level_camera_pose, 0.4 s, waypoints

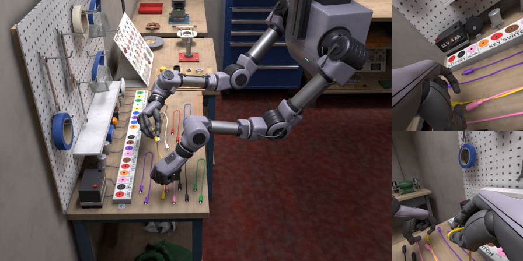R -150 862 1249, 30 63 -71, -76 -29 -58, 3, tips 15 39 124, 21 57 125, 5 57 125, -12 43 56, -28 40 51. L -102 958 1084, -2 100 -1, 93 2 36, 10, tips 15 -29 108, 22 -64 110, 5 -43 74, -11 -40 66, -27 -37 59. Base. Camera 1000, 0 56 83, 100 0 0
R462716562530563429424471442003t500500500i500500500m500500500r500500500l500500500 L475739521498600499593502536010t500500500i500500500m500500500r500500500l500500500 B500500500

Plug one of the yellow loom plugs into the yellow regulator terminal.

R462716562530563429424471442000t503518493i499490496m500491495 L473750521489599497590511542010
